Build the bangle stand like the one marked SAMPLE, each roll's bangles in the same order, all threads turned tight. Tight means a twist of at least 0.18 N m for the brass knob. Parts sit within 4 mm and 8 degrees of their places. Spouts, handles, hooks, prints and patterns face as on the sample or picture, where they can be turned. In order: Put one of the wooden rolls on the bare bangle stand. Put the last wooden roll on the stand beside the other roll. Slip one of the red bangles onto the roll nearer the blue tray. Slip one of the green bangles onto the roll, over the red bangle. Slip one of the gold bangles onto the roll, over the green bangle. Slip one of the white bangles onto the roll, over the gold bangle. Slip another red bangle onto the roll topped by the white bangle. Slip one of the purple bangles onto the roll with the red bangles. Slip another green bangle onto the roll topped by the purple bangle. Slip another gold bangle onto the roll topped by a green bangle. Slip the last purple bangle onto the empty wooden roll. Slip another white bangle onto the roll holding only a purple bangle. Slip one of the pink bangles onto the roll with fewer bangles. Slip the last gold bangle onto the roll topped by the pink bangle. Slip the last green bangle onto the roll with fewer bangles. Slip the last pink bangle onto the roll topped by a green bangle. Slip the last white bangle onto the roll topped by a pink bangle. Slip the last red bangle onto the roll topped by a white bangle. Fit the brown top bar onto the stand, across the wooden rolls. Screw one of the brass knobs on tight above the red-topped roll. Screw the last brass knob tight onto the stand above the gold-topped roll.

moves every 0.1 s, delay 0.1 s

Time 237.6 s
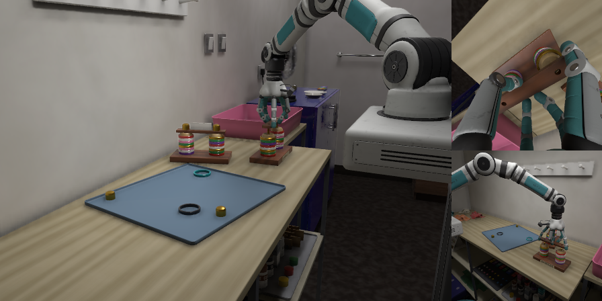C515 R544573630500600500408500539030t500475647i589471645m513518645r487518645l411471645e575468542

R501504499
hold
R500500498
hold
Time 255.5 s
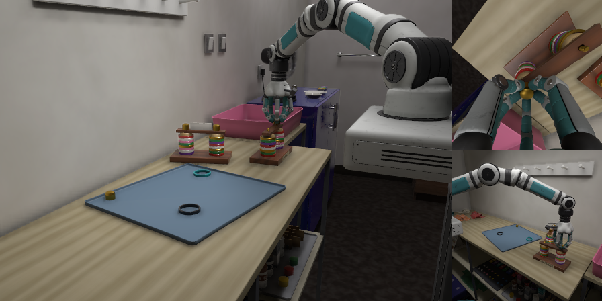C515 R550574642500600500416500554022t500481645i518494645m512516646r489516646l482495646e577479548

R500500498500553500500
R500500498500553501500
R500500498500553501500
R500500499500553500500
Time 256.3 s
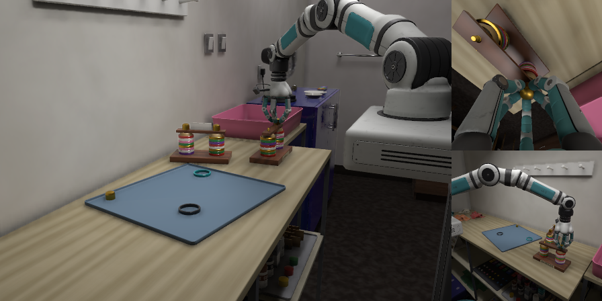C515 R549574641500600500554500584022t500481645i518495645m511516646r488516646l482495645e577480548

R501500498500553500500
R501500498500553500500
R501500498500553500500
R501500498500553500500
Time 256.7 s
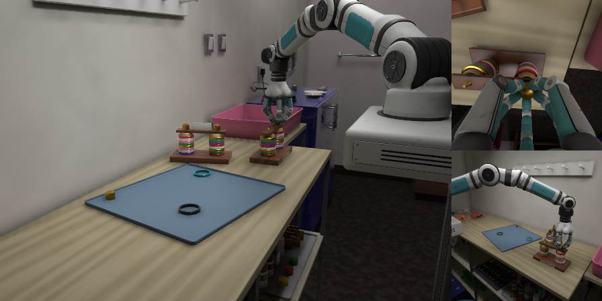C515 R549575642500600500598500520022t500481645i518495645m511516646r488516646l482495645e577480548

R501500498500553500500
R501500498500553500500
R501500498500553500500
R501500498500552500500
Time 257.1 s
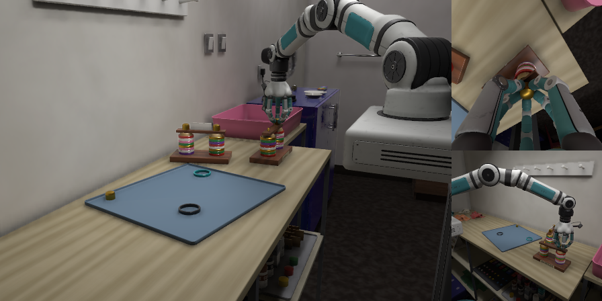C515 R549575642500600500583500445022t500481645i518494645m511516646r489515646l482495645e577480548

R501500498500539500500t500506497i490505494r506494496l512503494
R500500498500518500500
hold
R501500498500500500500
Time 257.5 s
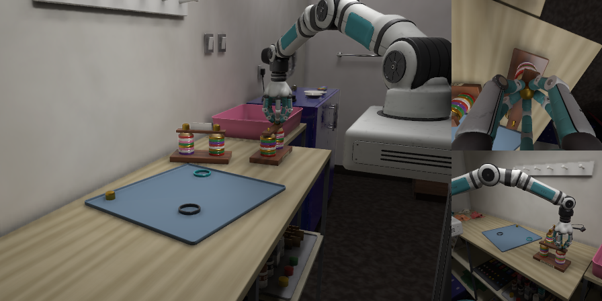C515 R549575642500600500551500414022t500481645i518494645m511516646r489516646l482495645e577480548

Ri490505495r505494497l511503494
R501500498500499500500t500503499i495502498m497496498r502497499l506501498
R501500498500497500500t500499500i500501500m500500501r501500500l501500500
R501501498500495500500i501500500m500501500r500501500l499500500
R501501498500493500500m500501500
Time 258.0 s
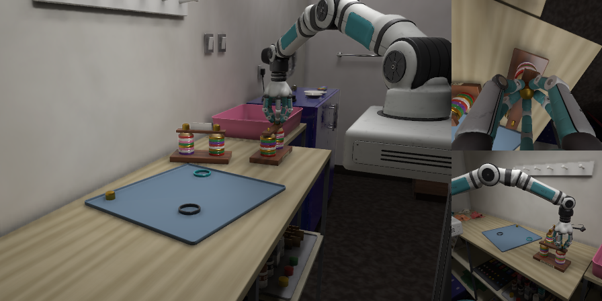C515 R549575642500600500552500415024t500480646i519494646m512517647r488516646l481494646e577480548

R501500498500480500500t500499499i501500499m501501499r499501499l499500499
R500499498500462500500t500499500
R500499499500451500500i501499500r499501500l499500500
R500498499500448500500
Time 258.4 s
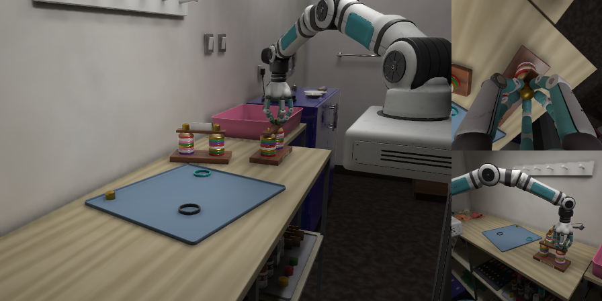C515 R549575641500600500581500442027t500479645i521494645m512517646r488517645l480494645e577480548

R501498499500448500500
R501498499500447500500m501501500l499499500
R501499498500447500500t500499500i501500500m501502500r499501500l498499500
R500499498500448500500t500498501i501500501r499501501l498499501
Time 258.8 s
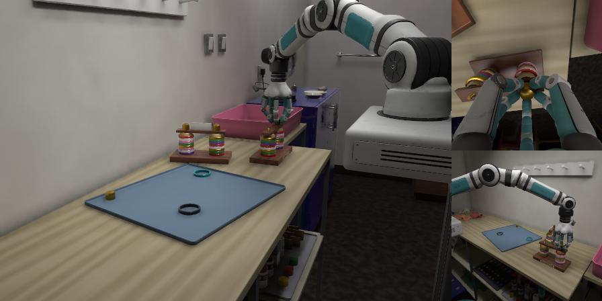C515 R550575641500600500599500517028t500478646i521493646m513518646r487518646l479494646e577480549

R500498499500448501500i501500501r499501501
R501498499500448501500
R501499499500448500500i501500500
R500499498500447500500
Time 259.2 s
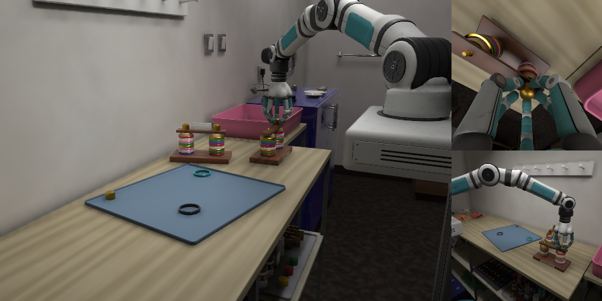C515 R550575641500600500559500581031t500477647i522493647m514520646r486519647l477493647e577480548

R500499498500447500500
R501498499500448500500
R501498499500448500500
R500499499500448500500
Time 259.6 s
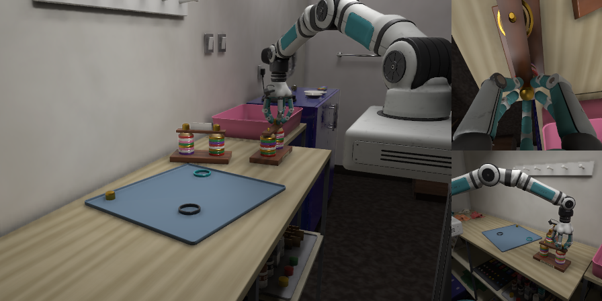C515 R550575641500600500484500599031t500477647i523493646m514520646r486519647l477493647e577480548

R500499498500448500500
R500499498500447500500
R501498499500447500500
R501498499500448500500
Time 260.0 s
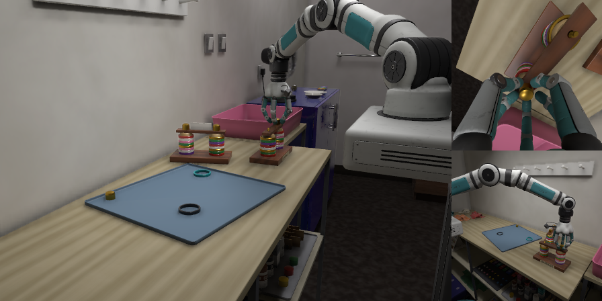C515 R549575641500600500419500559031t500477647i523493646m514520646r486519647l477493647e577480548

R501499499500448500500
R500499498500448501500
R500499498500448501500
R501498499501448500500
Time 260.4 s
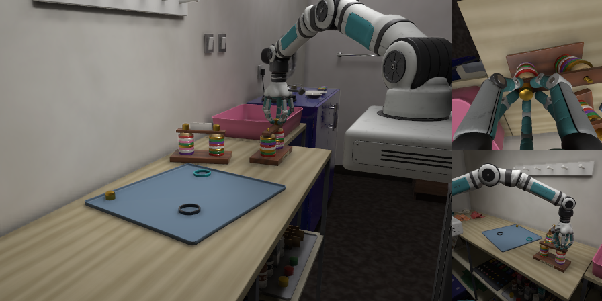C515 R549575641500600499401500485031t500477647i523493646m514520646r486519647l477493647e577480549

R501498499501447500500
R500499498500447500500
R500499498500448500500
R500499499500448500500
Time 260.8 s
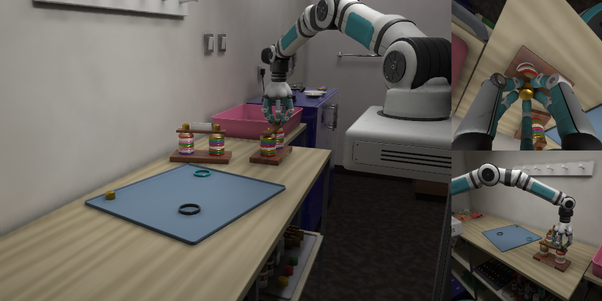C515 R550575641500600500433500425031t500477647i523493646m514520646r486519647l477493647e577480548

R500498499500448500500
R501499499500454500500
R501498499500473500500
hold
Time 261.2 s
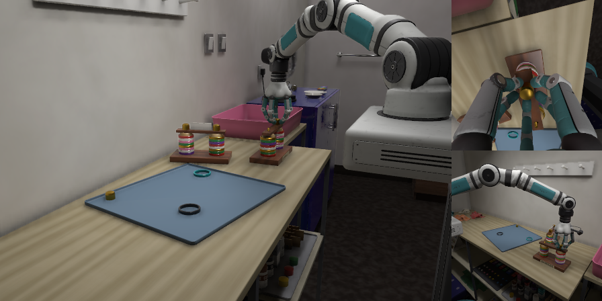C515 R550575641500600499506499400031t500477647i523493646m514520646r486519647l477493647e577480549

hold
R500499498501502500500t500501500r500499500l501500500
R500499498501503500500t500504500i496501500m498497500r502496500l504501500
R500498498500505500500t500505500m498496500r503496500l505501500
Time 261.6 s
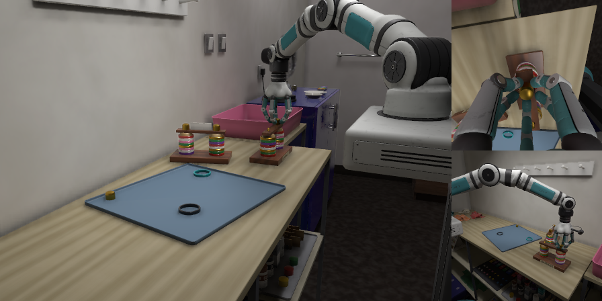C515 R549575641500600500508500400030t500477647i523493646m514519646r486518647l478493647e577480548

R501499499500511501500t500505500i496501500m498496500r503496500l505501500
R501499499500527501500t500501500r501499500l502500500
R501499498500543500500t500504497i495501497m497497497r503496497l505501497
R501499498500551499500t500507495i491503495m494493495r506492494l510502494
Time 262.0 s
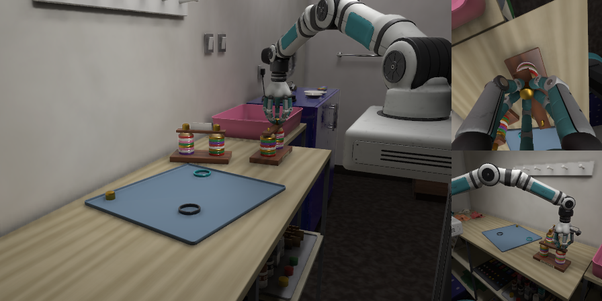C515 R549575641499600500478500402024t500480648i520493647m512516647r489516647l481494647e577480548

R500499498500553500500t500510495i489504494m493492494r507490493l513503493
R501498499500553500500t500509496i491504495l512503494
R501498498500553500500m495493496r506491495
R501498498500553500500i491504495l512502494
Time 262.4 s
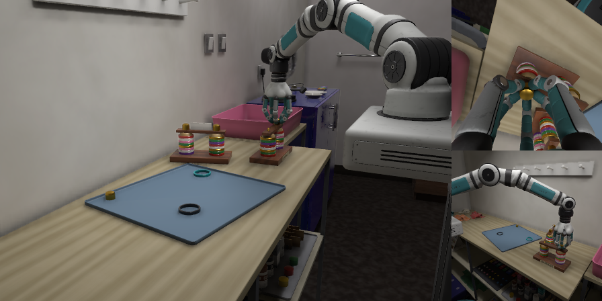C515 R549575642500600500416500446021t500481646i518494646m511515645r489515646l482495646e577480548

R501498498500553500500
R501498498500553500500
R500498498500553500500
R500498498500553500500i491504495r506489494l512501494
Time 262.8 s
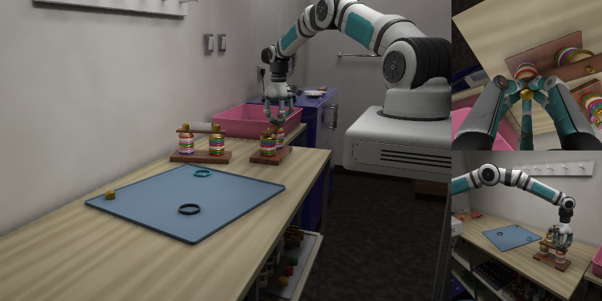C515 R550575642500600500402500522021t500481646i518494645m511516645r489515646l482495646e577479548

R500498498500553500500
R501498498500553500500
R501498498500553500500
R500498498500553500500
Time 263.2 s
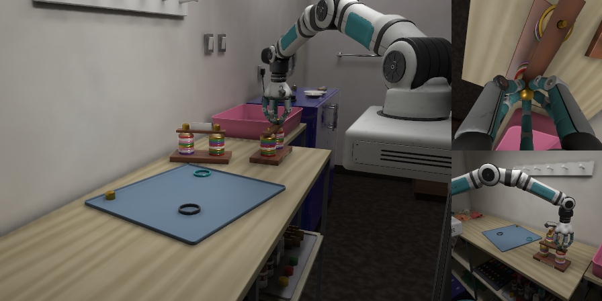C515 R550575642500600500447500585021t500481646i518494646m511516645r489515646l482495646e577480548

R500498498500553500500
R500498498500553500500
R500498498500553500500
R500498498500553500500
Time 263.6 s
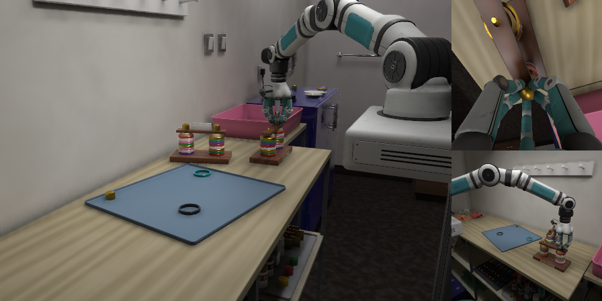C515 R550575642500600500523500597021t500481646i518494646m511516645r489515646l482495646e577480549

R500498498500553500500
R500498498500553500500
R500498498501553500500
R500498498501553500500
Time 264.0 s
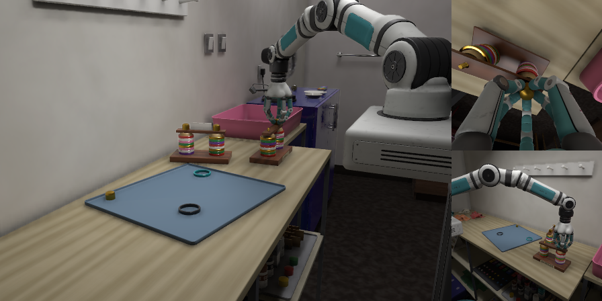C515 R550575642501600500586500552021t500481646i518494646m511516645r489515646l482495646e577480549

R500498498500553500500
R500498498500553501500
R500498498500553500500
R500498498500553500500
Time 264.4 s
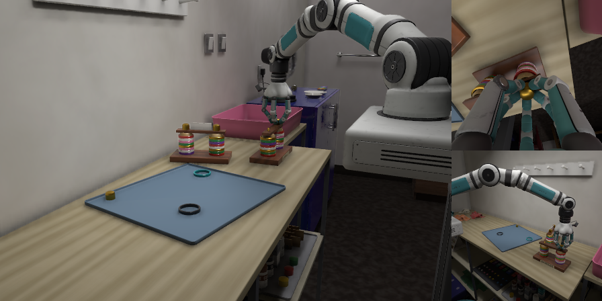C515 R550575641500600500597500476021t500481646i519494646m511515645r490515646l482495646e577480549

R500499499500553500500r504490494
R500498499501553500500
R500498498500539500500
R500498498500518500500
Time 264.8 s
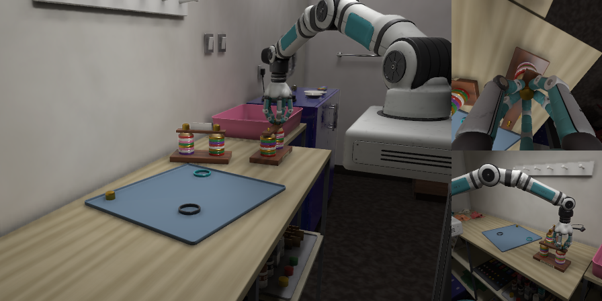C515 R549575641500600500553500415021t500481646i518494646m511515645r489514646l482495646e577480549

hold
hold
R501498499500498500500t500506497i493503497m496495497r503493496l508501496
R501498499500497500500t500502499i498501499m499498499r501498499l502500499
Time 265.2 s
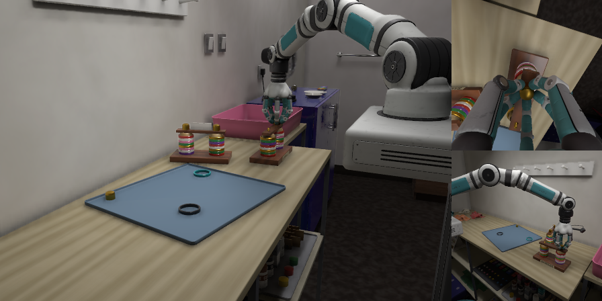C515 R549575641500600500546500411021t500481646i518494646m511516645r489514646l482495646e577480549

R501498498500495500500t500499500i501500500m501500500r500501500l499500500
R500499498500489500500m501500500
R500499499500473500500t500499500i501500500m501501500r500501500
R500499499500457500500i501499500r500501500l499500500
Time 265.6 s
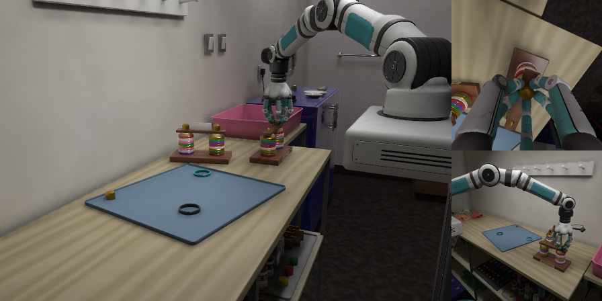C515 R549575641500600500558500419025t500479647i520494646m512517646r488516646l481494646e577480549

R501498499500449500500t500498500i502499500m502502500r499502500l498499500
R501498498500447501500m501501500
R501498498500447501500i501500500
R501499499500447500500t500499500r499501500l498500500
